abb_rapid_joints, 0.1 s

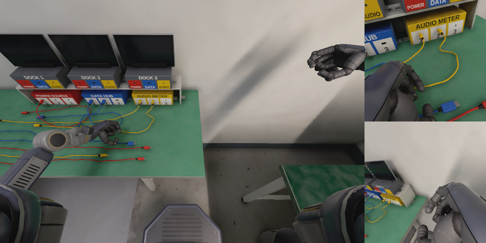R joints 78 88 -71 61 140 -87 -3, 480 -384 1143, -16 81 -56, 98 20 0, 11, tips 17 29 107, 18 66 108, 6 43 74, -10 40 66, -22 39 60. L joints 98 57 -103 104 79 -46 10, 431 275 845, 0 -50 -87, -100 0 0, 12, tips 17 -28 107, 17 -66 108, 6 -44 74, -10 -40 66, -22 -39 60. Torso joints 559. Base. Head 0 54. Camera 106 -1 1410, 59 0 -81, 0 -100 0
T_ROB_R: MoveAbsJ [78.0,87.9,-70.5,61.1,139.6,-86.7,-2.6], vmax, fine, tool0;
T_ROB_R: g_MoveTo 11.0;
T_ROB_R: Set_thumb [17.5,28.7,106.8];
T_ROB_R: Set_index [17.9,65.9,107.5];
T_ROB_R: Set_middle [6.0,43.3,74.3];
T_ROB_R: Set_ring [-9.8,40.2,66.2];
T_ROB_R: Set_little [-21.5,38.9,59.9];
T_ROB_L: MoveAbsJ [98.3,57.5,-102.5,103.7,79.5,-46.0,9.6], vmax, fine, tool0;
T_ROB_L: g_MoveTo 11.7;
T_ROB_L: Set_thumb [17.3,-28.2,106.7];
T_ROB_L: Set_index [17.3,-66.2,107.8];
T_ROB_L: Set_middle [6.4,-43.6,74.1];
T_ROB_L: Set_ring [-9.7,-40.4,66.0];
T_ROB_L: Set_little [-21.5,-39.0,59.7];
Set_torso [558.7];
Set_base [0.0,0.0,0.0];
Set_head [0.1,54.0];

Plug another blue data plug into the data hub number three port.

T_ROB_R: g_MoveTo 11.6;
T_ROB_R: Set_thumb [17.5,28.6,106.8];
T_ROB_R: Set_index [17.6,65.3,107.6];
T_ROB_R: Set_middle [6.0,43.3,74.6];
T_ROB_R: Set_ring [-9.6,40.3,66.4];
T_ROB_R: Set_little [-21.3,39.3,59.9];
T_ROB_L: MoveAbsJ [98.6,55.3,-105.3,103.5,77.1,-44.5,9.0], vmax, fine, tool0;
T_ROB_L: g_MoveTo 11.6;
T_ROB_L: Set_thumb [17.3,-28.3,106.7];
T_ROB_L: Set_index [17.1,-65.8,107.7];
T_ROB_L: Set_middle [6.3,-43.4,73.6];
T_ROB_L: Set_ring [-9.7,-40.0,65.7];
T_ROB_L: Set_little [-21.4,-39.0,59.8];
Set_base [0.2,-0.1,0.0];
Set_head [-0.1,53.8];
